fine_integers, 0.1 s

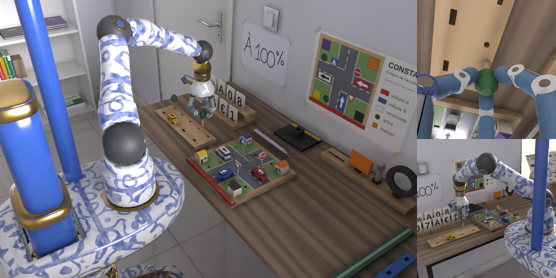R 461 264 90, 0 0 -100, 98 -20 0, 20, tips 0 -18 146, 16 9 146, -15 9 146. Base. Camera -178 -778 827, 44 69 -57, 84 -54 0
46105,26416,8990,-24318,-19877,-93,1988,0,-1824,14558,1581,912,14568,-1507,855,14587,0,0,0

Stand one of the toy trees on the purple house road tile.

47372,21945,9373,-23709,-20657,-34,515,0,-686,14045,96,59,13760,-13,53,13779,4,8,1
